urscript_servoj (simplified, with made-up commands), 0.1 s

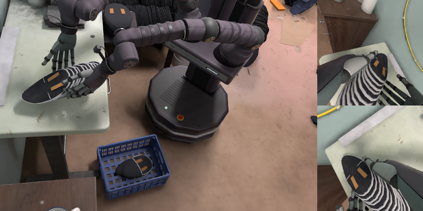R joints 17 45 26 60 -33 59 120, 807 -303 897, 50 64 -58, -6 -64 -76, 21, tips 77 99 97, 32 132 132, 6 140 141, -20 132 134, -46 110 115. L joints -31 73 2 35 -3 40 81, 784 -268 895, -2 -89 -45, -78 -27 56, 20, tips 77 -100 97, 34 -124 136, 3 -146 138, -22 -134 133, -46 -110 116. Torso joints 373. Camera 1282 322 1739, -56 -23 -80, -58 80 17
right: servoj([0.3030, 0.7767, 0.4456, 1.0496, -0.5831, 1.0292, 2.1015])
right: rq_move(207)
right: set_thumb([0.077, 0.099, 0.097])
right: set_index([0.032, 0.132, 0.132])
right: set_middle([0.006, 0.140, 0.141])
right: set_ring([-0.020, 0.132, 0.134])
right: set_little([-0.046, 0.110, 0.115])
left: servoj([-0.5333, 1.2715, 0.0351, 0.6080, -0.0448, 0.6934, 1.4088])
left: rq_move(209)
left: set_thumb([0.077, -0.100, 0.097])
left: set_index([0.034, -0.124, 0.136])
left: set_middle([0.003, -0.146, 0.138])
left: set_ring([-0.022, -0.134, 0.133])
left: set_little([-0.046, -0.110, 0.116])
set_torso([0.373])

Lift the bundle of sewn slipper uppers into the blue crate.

right: servoj([0.3154, 0.7815, 0.4756, 1.0555, -0.5487, 0.9953, 2.0848])
right: rq_move(242)
right: set_index([0.034, 0.118, 0.138])
right: set_middle([0.006, 0.132, 0.144])
right: set_ring([-0.020, 0.125, 0.138])
right: set_little([-0.046, 0.106, 0.117])
left: servoj([-0.5175, 1.2919, 0.0987, 0.5768, -0.0192, 0.7183, 1.3627])
left: rq_move(242)
left: set_index([0.029, -0.124, 0.136])
left: set_middle([0.007, -0.116, 0.151])
left: set_ring([-0.019, -0.126, 0.138])
left: set_little([-0.046, -0.112, 0.115])
